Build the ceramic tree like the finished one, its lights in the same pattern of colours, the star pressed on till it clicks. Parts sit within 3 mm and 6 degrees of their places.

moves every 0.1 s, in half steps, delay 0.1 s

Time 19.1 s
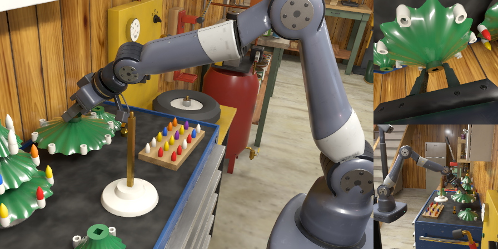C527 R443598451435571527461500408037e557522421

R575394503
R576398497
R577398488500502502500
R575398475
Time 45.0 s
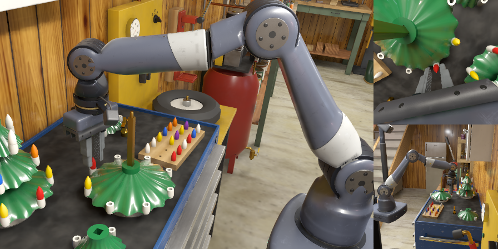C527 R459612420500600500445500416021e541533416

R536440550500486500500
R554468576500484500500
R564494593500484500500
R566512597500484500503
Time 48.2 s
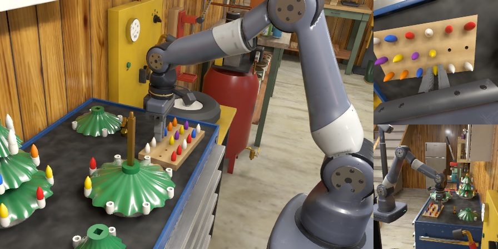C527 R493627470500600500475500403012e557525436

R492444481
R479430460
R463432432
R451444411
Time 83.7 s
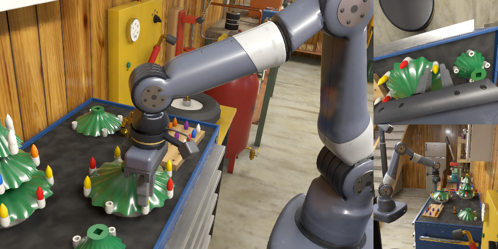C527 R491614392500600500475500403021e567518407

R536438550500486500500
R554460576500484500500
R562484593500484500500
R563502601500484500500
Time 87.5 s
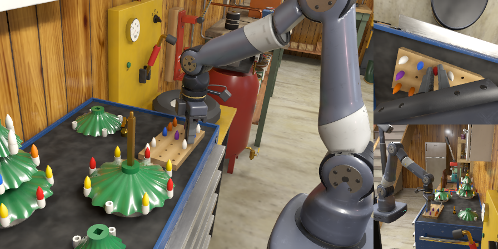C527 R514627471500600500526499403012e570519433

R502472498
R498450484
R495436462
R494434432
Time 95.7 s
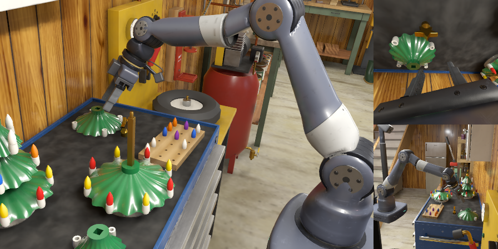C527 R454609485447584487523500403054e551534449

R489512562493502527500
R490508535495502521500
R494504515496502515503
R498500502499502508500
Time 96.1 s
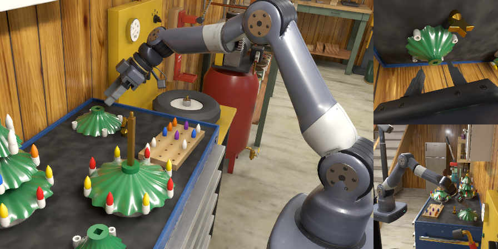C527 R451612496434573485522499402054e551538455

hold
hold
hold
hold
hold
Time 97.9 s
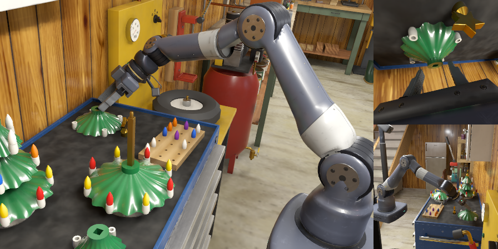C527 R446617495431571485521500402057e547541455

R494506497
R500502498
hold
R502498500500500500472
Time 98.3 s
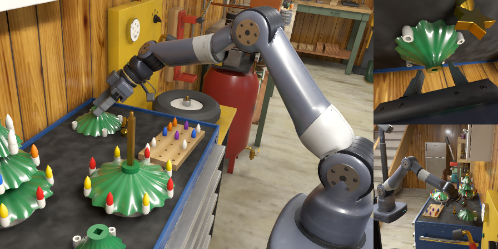C527 R444620494431571485521500402057e545543456

hold
R502498500
hold
hold
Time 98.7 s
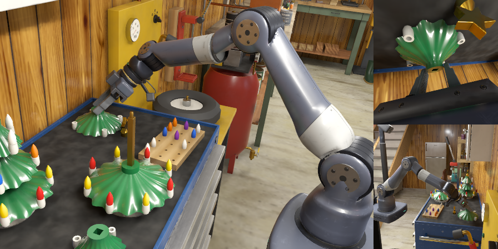C527 R444620494431571485521500402037e545543456

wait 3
R502484500
R504468500
R506438499
R509412495
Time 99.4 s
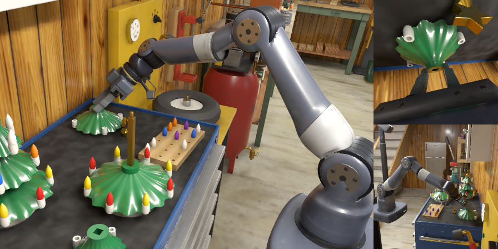C527 R444616494431571485521500402037e547541455

R517390490
R528384480
R545386470
R560400460
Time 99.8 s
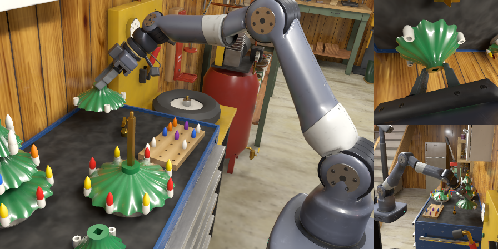C527 R447596492431571485521500402037e552534450

R574418449
R583438439
R588450429
R583458419
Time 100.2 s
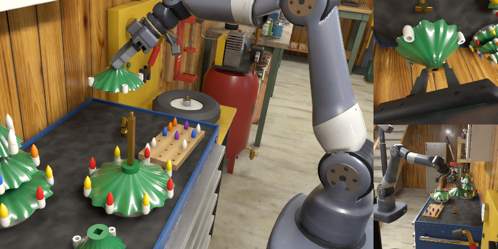C527 R464577479431571485521500402037e572518435

R569460409
R556458398
R539458392
R528458386
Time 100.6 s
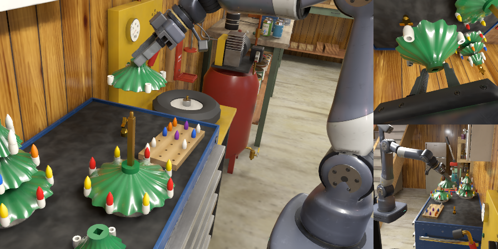C527 R477570462431571486521500402037e586513423

R514460385
R504460385498500500500
R499464381
R498472385
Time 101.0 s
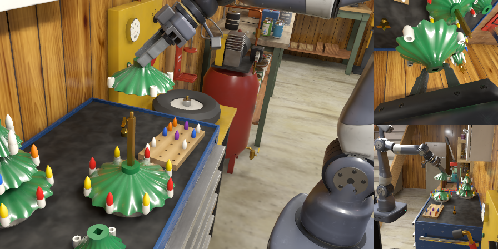C527 R480560434431571485520500402037e600512413

R497492396
R497510412
R498524448
R499524476
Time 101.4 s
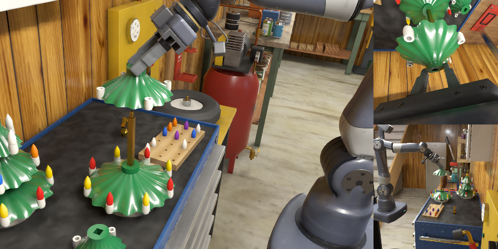C527 R479559415431571485520500402037e603512413

R501516496
hold
hold
hold
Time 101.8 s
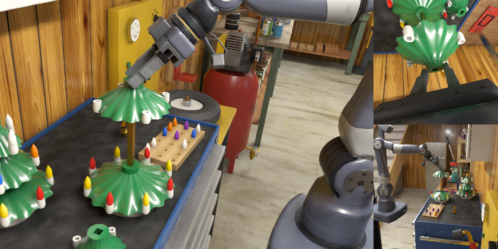C527 R479563411431571485521499402037e603512414

hold
hold
R500500504
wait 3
R502500502
R500504500
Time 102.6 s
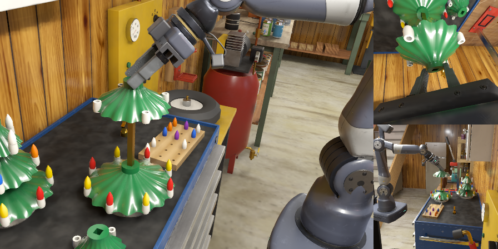C527 R479563412431571485521499402037e603512414

R500508498500502502500
R500508498
R502508500
R502510502
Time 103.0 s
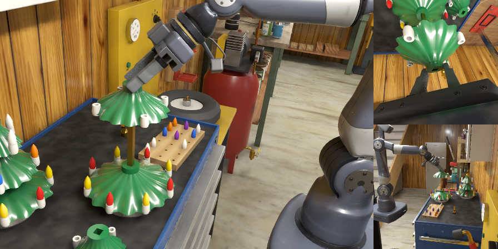C527 R478565411430570486520500402037e603512414

R502510502
R502508502
R502508502
R500510502
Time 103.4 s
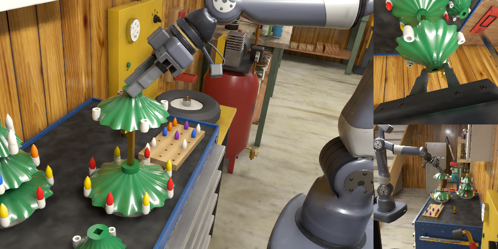C527 R479567411430570486520500402037e602512414

R500510502
R502508500
R502508500
R502510502
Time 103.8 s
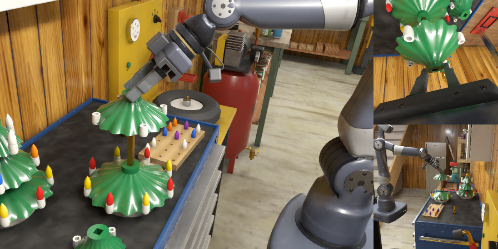C527 R478570411430570486520500402037e602512414

R502508502
R502504502500500500500
hold
hold
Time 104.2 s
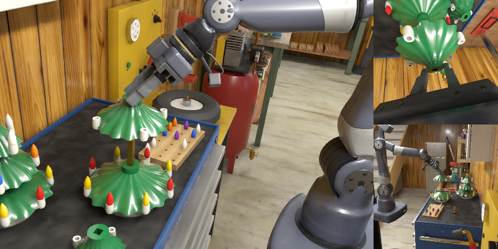C527 R478572411431571486520500402037e601512414

hold
R502506500
R502518500
R500538500
R500552502
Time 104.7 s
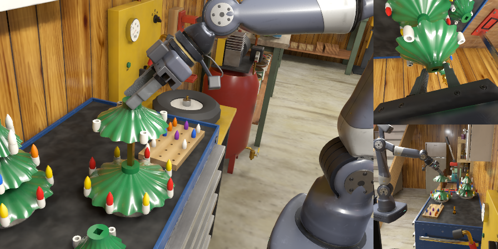C527 R479575411431571486520500402037e600512414

R502560500
R502560500
R502560500500498500500
R500558500
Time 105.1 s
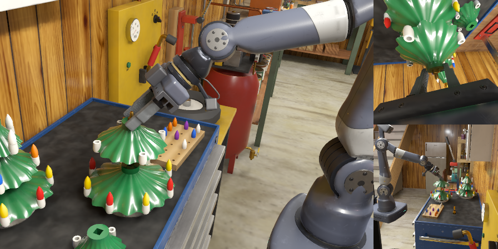C527 R478586411430570486520500402037e597512414

R500542500
R502528500
R502512500
hold
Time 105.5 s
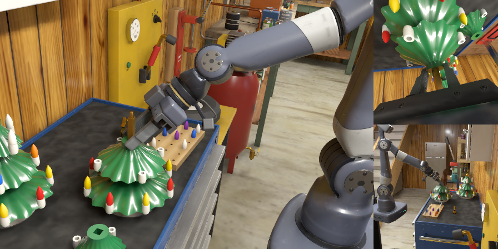C527 R478597411431571485521500402037e591512414

hold
R502500500
R500502500
hold
hold
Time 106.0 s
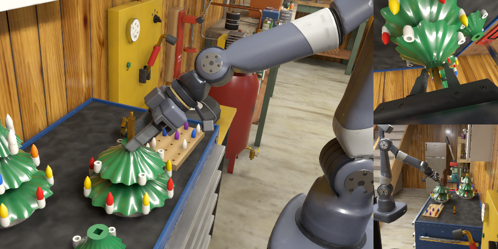C527 R478597411431571485521500402037e591512414

R500498500
hold
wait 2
R502498502
hold
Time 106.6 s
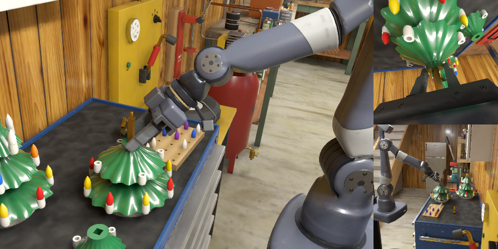C527 R478597411431571485521500402037e591512414

hold
hold
R500500500500500500513
hold
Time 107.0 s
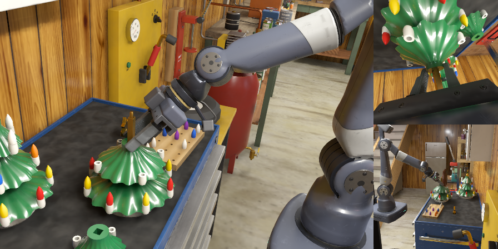C527 R478597411431571485521500402041e591512414

hold
R502498502
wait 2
R502498502
R510492503
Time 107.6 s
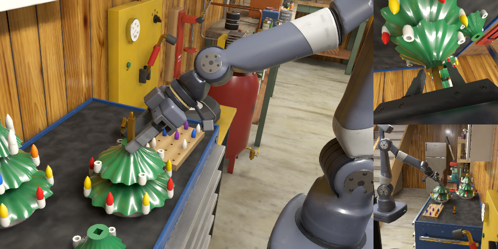C527 R478597411431571485521500402050e591512414

R521484505500500498496
R538470515501502492500
R552464532502504486496
R554474560503506477500
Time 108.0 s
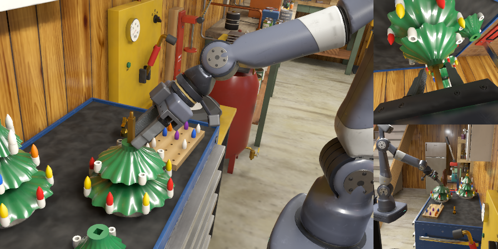C527 R483593413433573486520500402046e597512414

R547494583503508471497
R532518595502508469500
R520534600505506471497
R511542601505506471500
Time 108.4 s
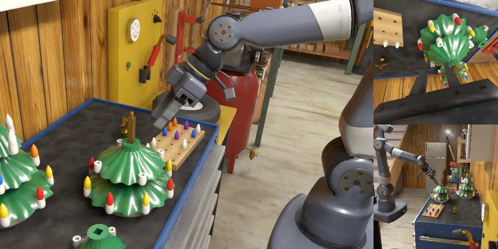C527 R492591428447584490515498401039e600512414

R509546602505506473497
R509546604503508473500
R511544605503508473497
R513540605505506473500
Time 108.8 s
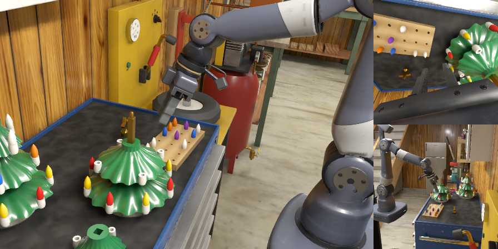C527 R495601449464593494510498401033e586513420

R515538603505506475497
R517538603503506475500
R516540597503506475500
R514544583505506475500
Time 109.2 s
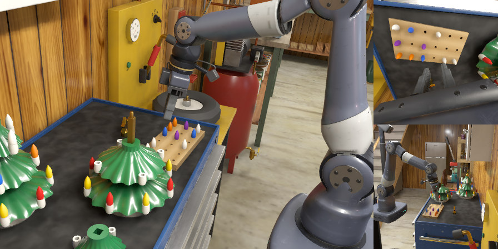C527 R498609472482598497506498400027e573517431

R514546563505506477500
R509538537504504483500
R506526515503502492497
R504512503501502496497
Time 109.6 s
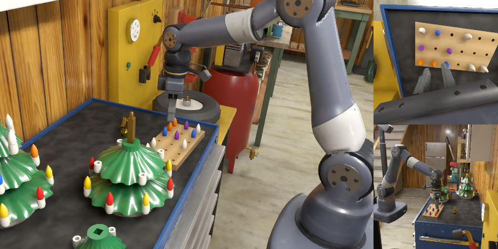C527 R500619486499600500501500400027e562524441

hold
hold
hold
hold
hold
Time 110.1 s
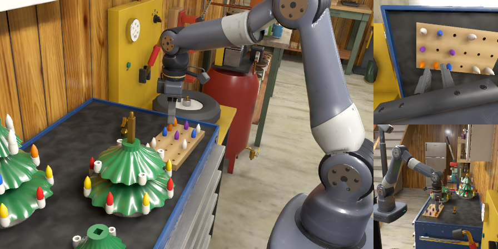C527 R500620486500600500501500400024e561525441

hold
hold
R502498498
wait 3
R500514500
R500528502
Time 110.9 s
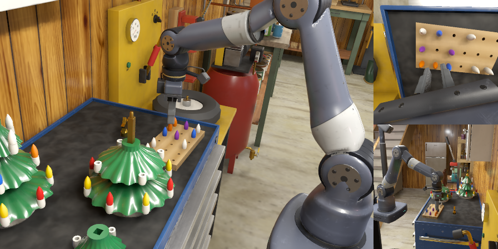C527 R500620486500600500501500400024e562525441

R500532502
R502530502
R502518500
hold
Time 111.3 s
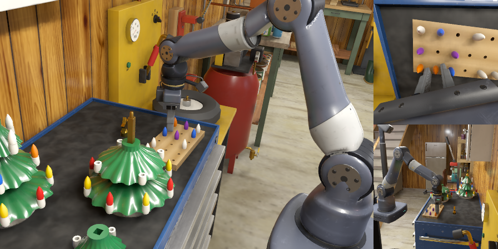C527 R500627486500600500501500400024e559527443

R502498500
R502498500500500500484
hold
hold
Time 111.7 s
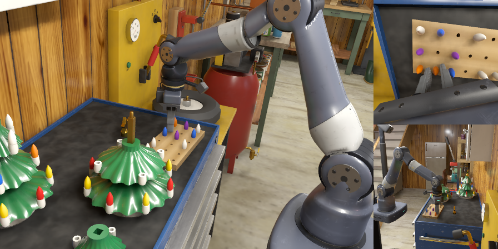C527 R500627486500600500501500400013e559527443

hold
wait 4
R502486500
R500470498
R492448485
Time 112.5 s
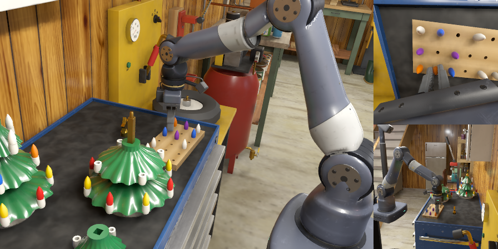C527 R500626486500600500501500400012e559526443

R482432466
R469428443
R458428423
R451438409
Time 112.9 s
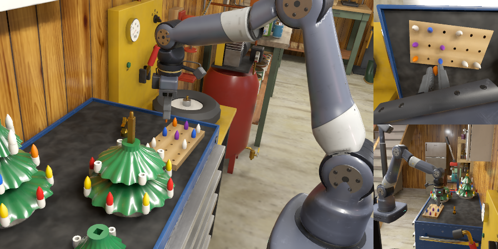C527 R496613479500600500501500400012e562523437

R450446403
R451454399
R455460397498498502500
R458466392
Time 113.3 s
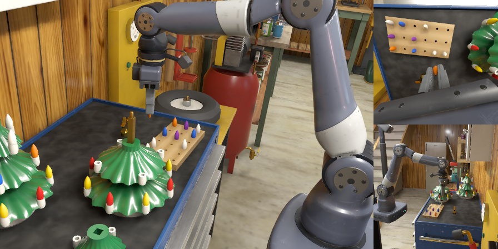C527 R484600456501600500501500400012e560522427

R460472390
R462478388
R464482388
R466484387
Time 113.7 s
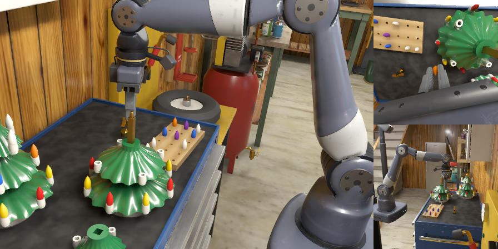C527 R476595435500600500501500400012e557522421

R468490389
R469500399
R475510414
R485518445
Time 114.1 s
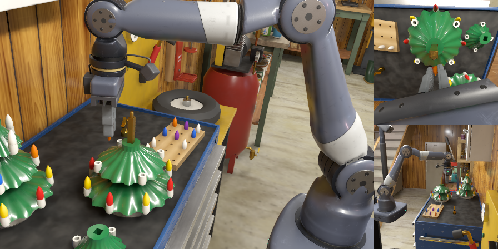C527 R467594409500600500501500400012e550526411

R493520475
R499512494
hold
hold
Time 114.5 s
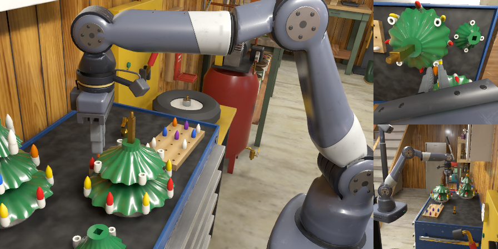C527 R465598404500600500501500400012e549527410

hold
R502498500
hold
R502502502
R500508502
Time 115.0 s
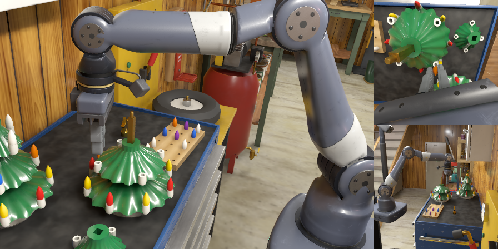C527 R465597404500600500501500400012e549527410

R500510502
R502510500
R502510502
R502510502
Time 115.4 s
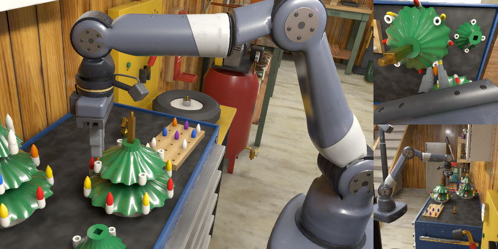C527 R465600404500600500501500400012e548528410

R502510502
R502508500
R502510502
R502512502
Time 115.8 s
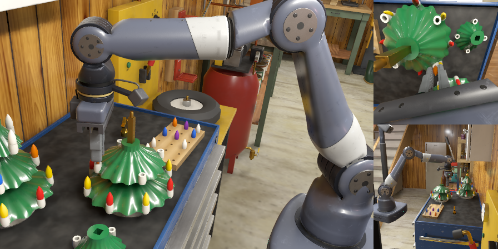C527 R465602404500600500501500400012e548528410

R502512502
R502514500
R502514500
R502514500
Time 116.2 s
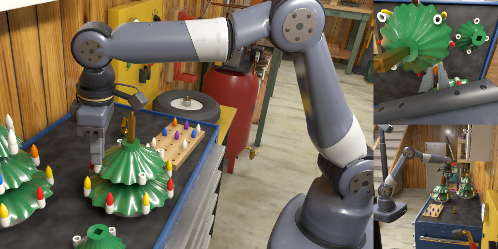C527 R465604404500600500501500400012e547528410

hold
hold
R502504500
R502498500500500500510
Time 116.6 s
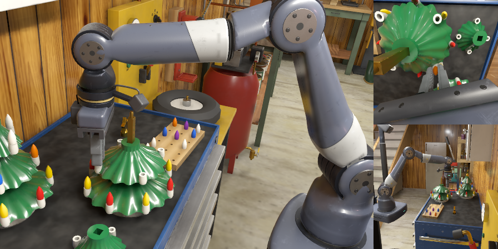C527 R465604404499600500501500400012e547528410

R502498500500500500509
hold
R502496502
hold
